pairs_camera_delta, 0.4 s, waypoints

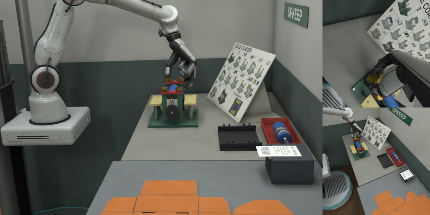R 60 -103 1793, -34 94 -2, 91 33 25, 32, tips 21 39 176, 33 85 176, 9 99 179, -14 61 79, -31 59 72. Base. Camera 532, -5 -96 -28

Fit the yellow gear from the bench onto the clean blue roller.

position x=-1 y=+3 z=-10 grip=-15 thumb thumb_x=-1 thumb_y=+13 thumb_z=-3 middle middle_x=+0 middle_y=-14 middle_z=-4 ring ring_x=+0 ring_y=+0 ring_z=+0 little little_x=+1 little_y=-1 little_z=+0 | base forward=+0 left=+0 turn_left=+0.0
